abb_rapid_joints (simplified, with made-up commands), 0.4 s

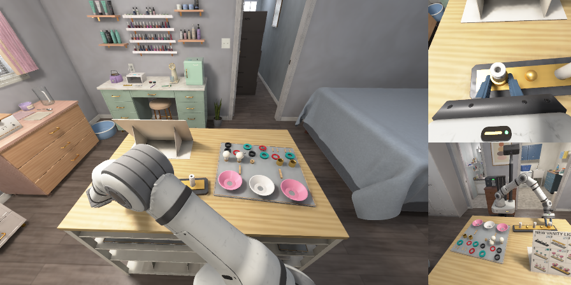R joints -66 48 89 -66 40 112, 454 561 868, 67 6 -74, 10 -100 1, 35. Torso joints 471. Base. Camera 9 152 1514, 78 3 -63, 3 -100 0
MoveAbsJ [-65.9,48.0,89.4,-65.8,39.8,112.2], v10, fine, tool0;
g_MoveTo 34.8;
Set_torso [471.4];
Set_base [0.0,0.0,0.0];

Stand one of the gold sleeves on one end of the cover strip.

MoveAbsJ [-65.9,48.1,89.6,-66.1,39.7,112.6], v10, fine, tool0;
g_MoveTo 46.8;
